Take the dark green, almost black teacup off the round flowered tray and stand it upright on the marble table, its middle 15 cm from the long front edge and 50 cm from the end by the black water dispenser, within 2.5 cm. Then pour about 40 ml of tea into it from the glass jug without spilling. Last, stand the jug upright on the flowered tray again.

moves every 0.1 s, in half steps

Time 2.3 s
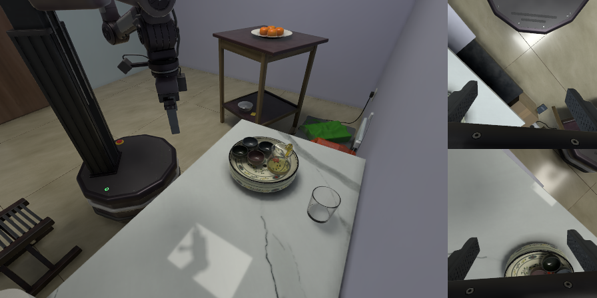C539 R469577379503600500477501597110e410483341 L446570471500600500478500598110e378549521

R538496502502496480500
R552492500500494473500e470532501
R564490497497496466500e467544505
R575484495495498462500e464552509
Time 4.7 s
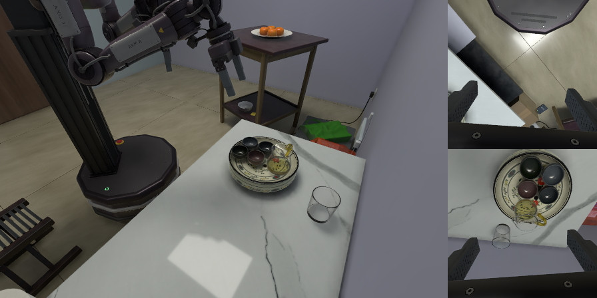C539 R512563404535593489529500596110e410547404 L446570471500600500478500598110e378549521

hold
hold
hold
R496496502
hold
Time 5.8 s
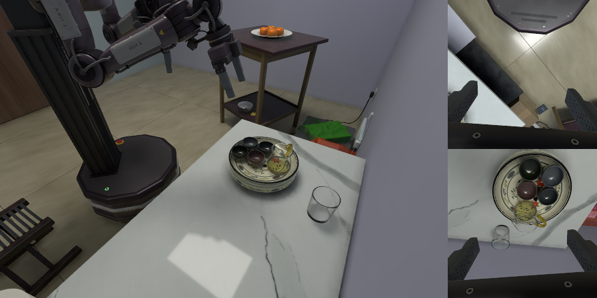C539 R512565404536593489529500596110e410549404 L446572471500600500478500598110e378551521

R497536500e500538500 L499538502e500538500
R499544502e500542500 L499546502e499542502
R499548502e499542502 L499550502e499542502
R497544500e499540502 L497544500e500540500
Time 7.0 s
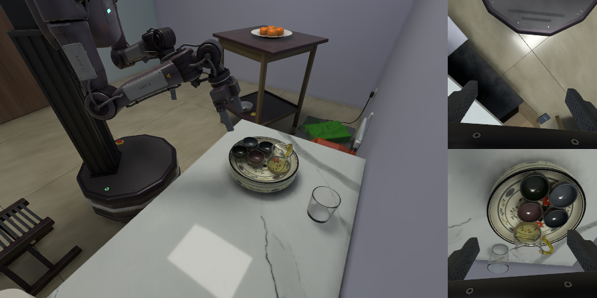C539 R512593404536593489529500596110e409576404 L446600471500600500478500598110e377577521

R499538502e502540501 L499538502e501540498
R497538500e502540501 L497540500e501540498
R497536500e502540501 L497538500e501540498
R499538502e503540500 L499538502e501540498
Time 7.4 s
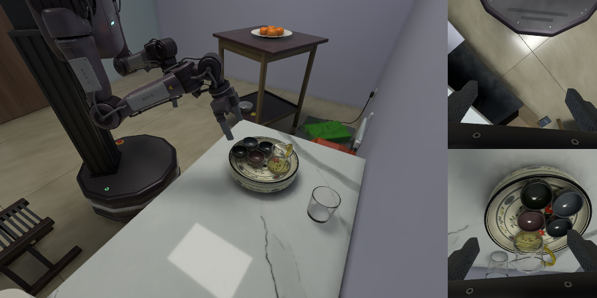C539 R512602404536593489529500596110e409585404 L446609471500600500478500598110e377586521

R499538502e503540500 L500538500e501540498
R499536502e503540500 L500538500e501540498
R499536502e502540501 L497538500e501540498
R499534502e503540500 L499536502e501540498
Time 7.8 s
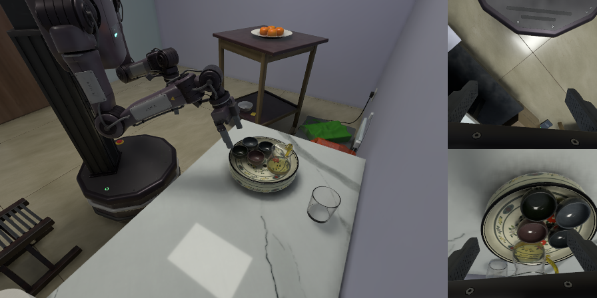C539 R512611404536593489529500596110e409594404 L446618471500600500478500598110e377595521

R498526499e506540499 L499528502e505540496
R498516499e506528499 L499516502e505528496
Re503512500
hold
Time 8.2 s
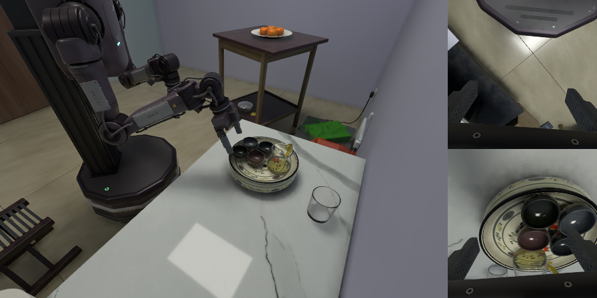C539 R512615404536593489529500596110e410600404 L446622472500600500478500598110e378601521

hold
R499500502
hold
R499500502500500500460
R499508502500500500460
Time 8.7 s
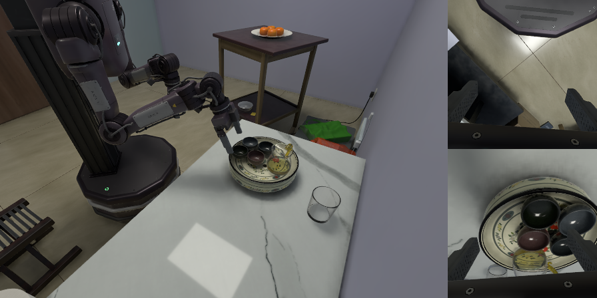C539 R512615404536593489529500596110e410600404 L446622472500600500478500598110e378601521

R500516500500500503460
R502518501502500504500
R503518500502500504500
R503518500501500506460
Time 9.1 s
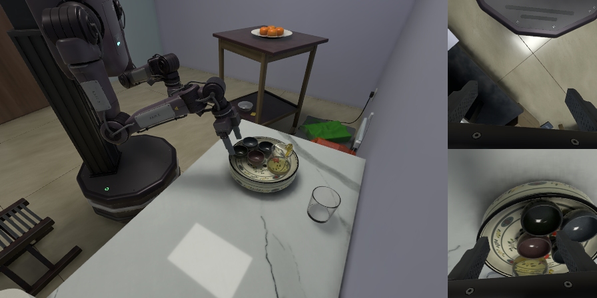C539 R513620404532594490529500596076e410600405 L446622472500600500478500598110e378601521

R504518501501500508460
R504520501501500508460
R503520500503500507460
R502518501503500507460
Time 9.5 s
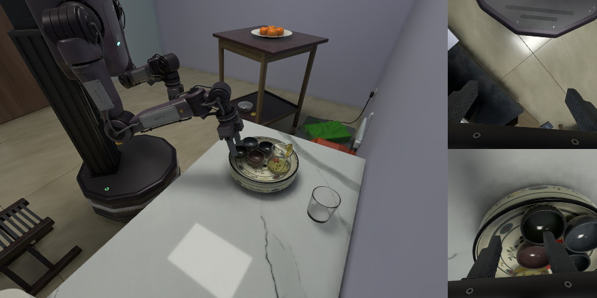C539 R514624404527596492529500596045e413600407 L446622472500600500478500598110e378601521

R502518501
R500518500500500503500
R500518500
R503518500
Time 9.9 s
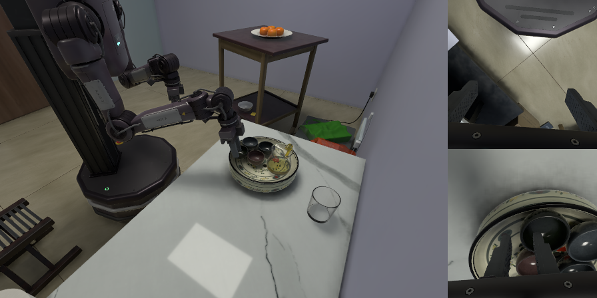C539 R514629404524597492529500596026e414599408 L446622472500600500478500598110e378601521

R503518500
R503514500
R501512498
R500506500
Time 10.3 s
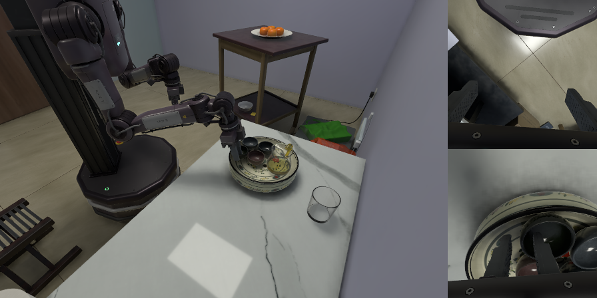C539 R515632404524597492529500596026e414600408 L446622472500600500478500598110e378601521

R500502500
hold
hold
R499498502500500500474
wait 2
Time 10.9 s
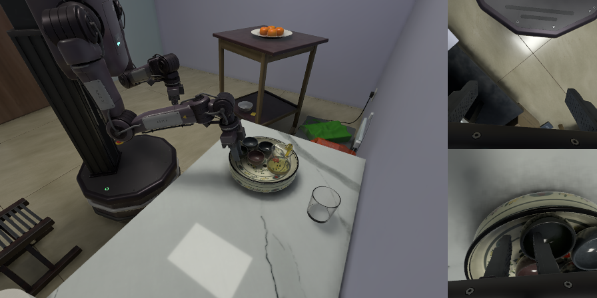C539 R515633404524597492529500596026e414600408 L446622472500600500478500598110e378601521

hold
hold
hold
hold
hold
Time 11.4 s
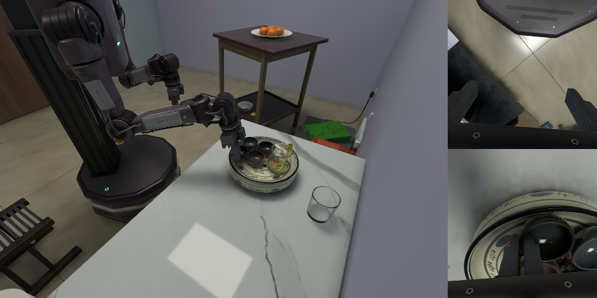C539 R515633404524597492529500596005e414600408 L446622472500600500478500598110e378601521

hold
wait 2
R498494499e503500507
R498488499e504500508
R499474502e507498507
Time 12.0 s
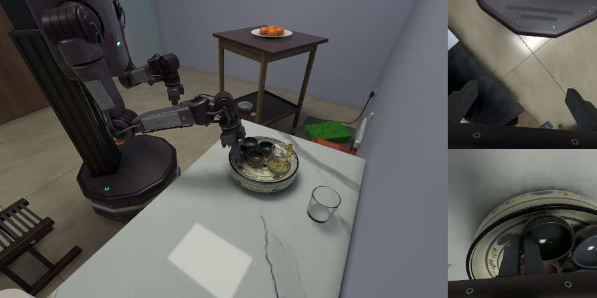C539 R515631403524597492529500596005e414600409 L446622471500600500478500598110e378601521

R498458503
R499450502
R499452502
R500462500
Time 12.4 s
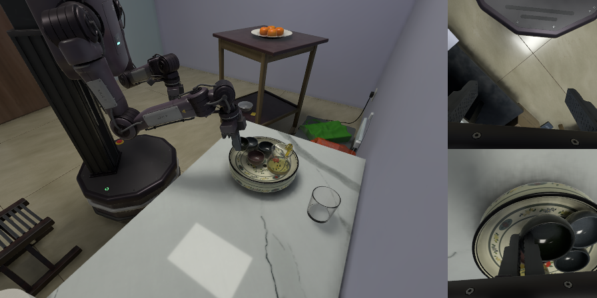C539 R515621404525597492529500596005e417599410 L446622472500600500478500598110e378601521

R498482499
R497494500
hold
hold
hold
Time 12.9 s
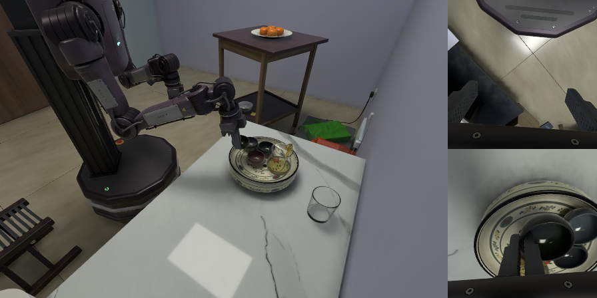C539 R515620404524597492529500596005e417599411 L446622472500600500478500598110e378601521

Re505500511
hold
Re508498516
R498498499
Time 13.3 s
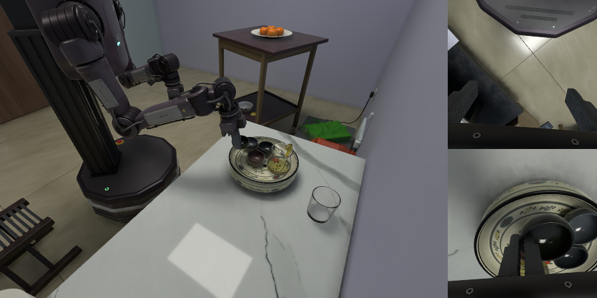C539 R515620404524597492529500596005e418599413 L446622472500600500478500598110e378601521

R487500483e496500509
R475504462500500497500e481504506
R463506442496494492500e462510505
R453508425492486487500e448512507
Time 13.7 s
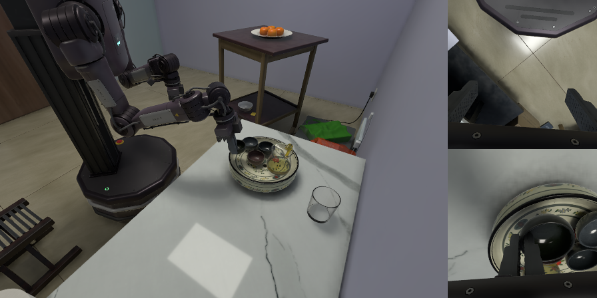C539 R511621396527596492527500596005e414600415 L446622472500600500478500598110e378601521

R450510415488482482500e443508511
R451510413487480481500e446504517
R449508414486478482500e465502529
R449508414485476487500e494498540
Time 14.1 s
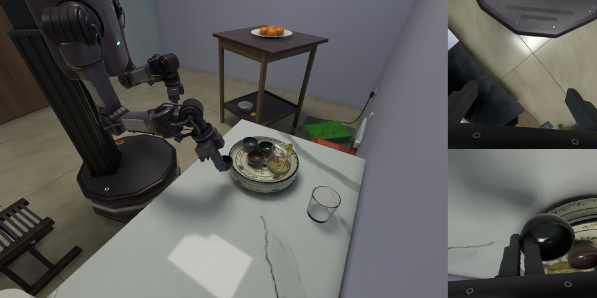C539 R500624377542590489513507599005e403601420 L446622472500600500478500598110e378601521

R447508413489476495500e538490547
R446510414494478501500e583480542
R442514416499478509500e618470521
R439514417503478517500
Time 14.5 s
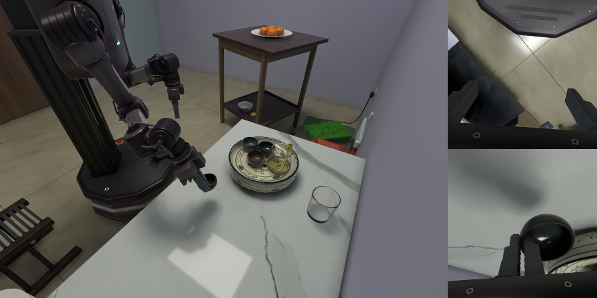C539 R488627358544590492494511599005e420596429 L446622472500600500478500598110e378601521

R441514418506478522500
R440514420508478523500
R438516418508480520500
R442522419507484517500
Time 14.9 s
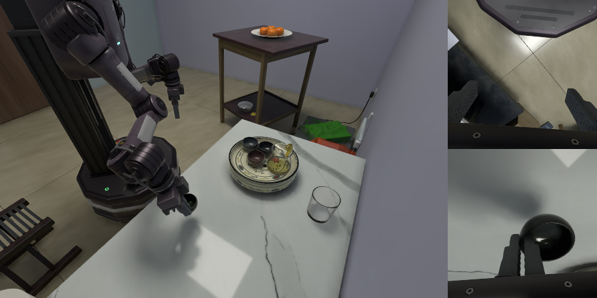C539 R475631340530595504476504597005e437590416 L446622471500600500478500598110e378601521

R448532425505492511500
R457540437501498506500
R472542460
R487538483
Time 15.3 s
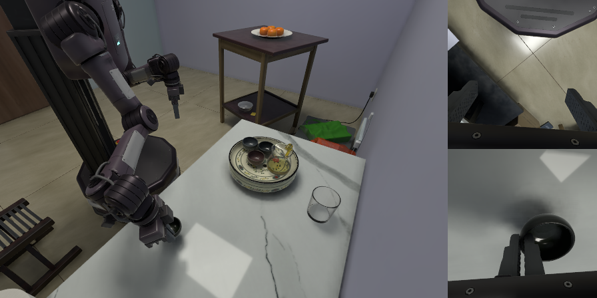C539 R466640326524597507472500596005e431592402 L446622471500600500478500598110e378601521

R495528496
R498516499
R500506500
hold
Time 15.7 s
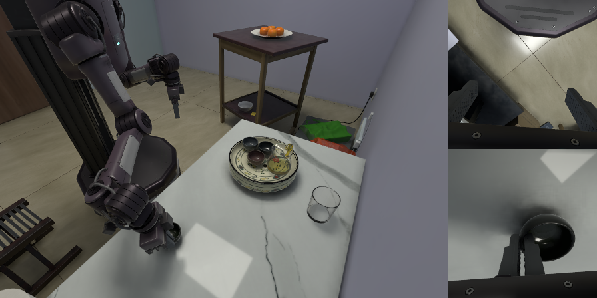C539 R465645326524597507472500596005e427594400 L446622472500600500478500598110e378601521

hold
R499498502500500500500
hold
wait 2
R500498500500500500525
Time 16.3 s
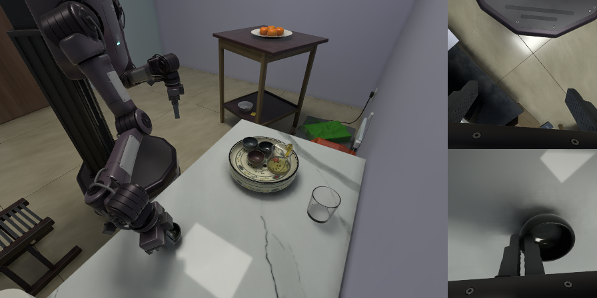C539 R465645326524597507472500596005e427594400 L446622471500600500478500598110e378601521

hold
hold
hold
hold
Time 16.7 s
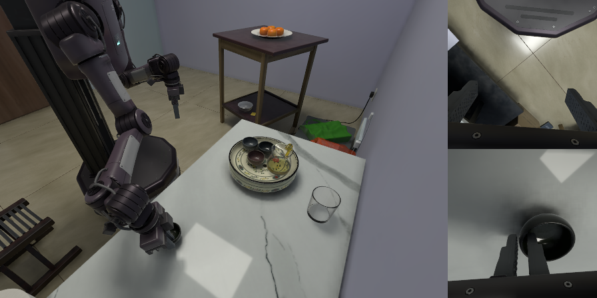C539 R466645326524597508472499596019e427594400 L446622472500600500478500598110e378601521

R497498500
hold
hold
R499490502
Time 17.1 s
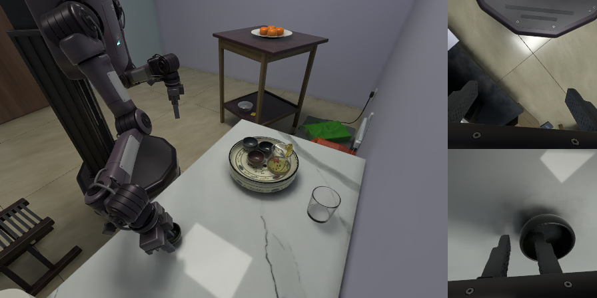C539 R465645326524597507472500596030e427594400 L446622472500600500478500598110e378601521

R499472502
R506454505
R521446515
R539448528500498500500
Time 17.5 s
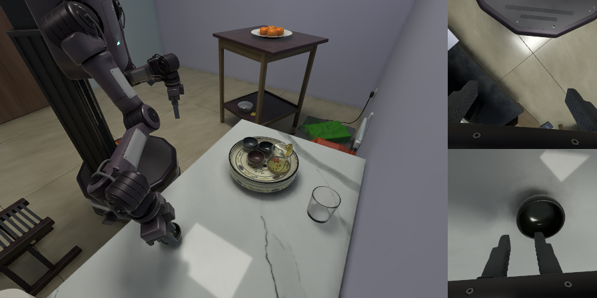C539 R469635328525597507472500596030e434591403 L446622472500600500478500598110e378601521

R561452542500494500500
R579454552500490500500
R584458555500486500500
R585462556501484498500
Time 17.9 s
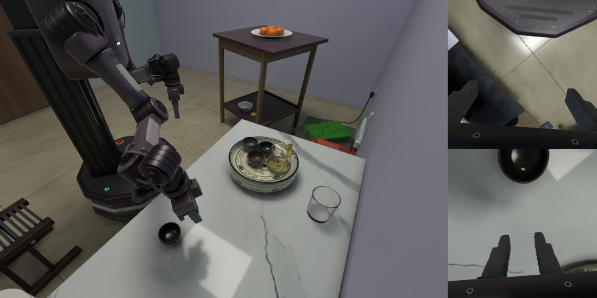C539 R486626339523597509464500593030e440588408 L446622472500600500478500598110e378601521

R585464556501484498500
R585464556500484500500e524482508
R584466558500482500500e526480504
R583466560500482497500e523482502
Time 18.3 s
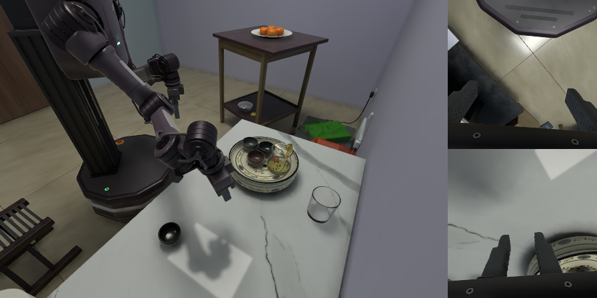C539 R505619352522597512452500588030e446584410 L446622472500600500478500598110e378601521

R583468562500482497500
R582470564501484498500
R581476566500484500500
R581476568500482500500
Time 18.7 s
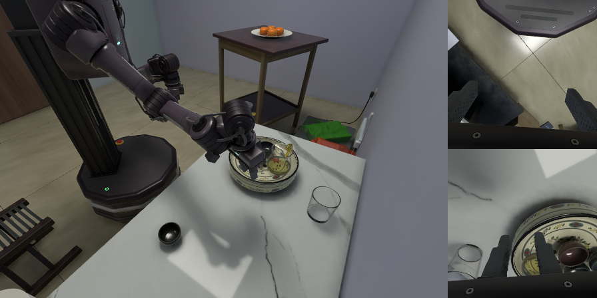C539 R524613366520597515441500581030e450581410 L446622472500600500478500598110e378601521

R577480570501482498500
R576480572501484498500
R575484574501484498500
R576486576500484497500
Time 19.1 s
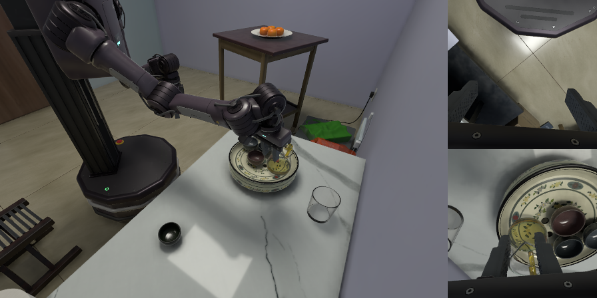C539 R541610382518597518431499572030e455575407 L446622472500600500478500598110e378601521

R573488580500484497500
R570490580501486498500
R567494578501490498500
R559502569501494498500
